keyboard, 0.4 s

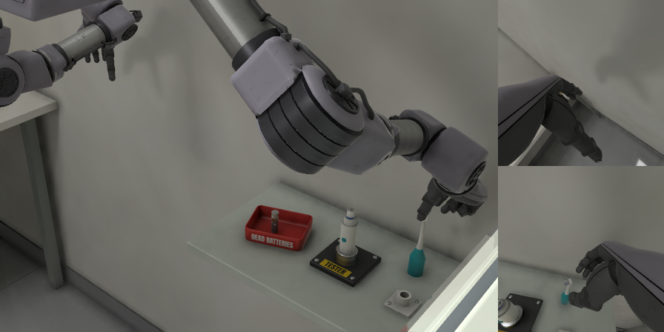R 326 657 954, -24 93 28, 77 0 64, 38, tips 15 20 124, 23 73 126, 5 73 125, -11 40 66, -27 38 59. L -337 622 1495, 2 100 4, 40 3 -92, 96, tips 15 12 123, 26 -105 124, 5 -106 125, -16 -106 122, -40 -102 103. Base. Camera 818, 0 52 86, 100 -1 0

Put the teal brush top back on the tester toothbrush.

R> d40 f14 s8 i2 q15 j2
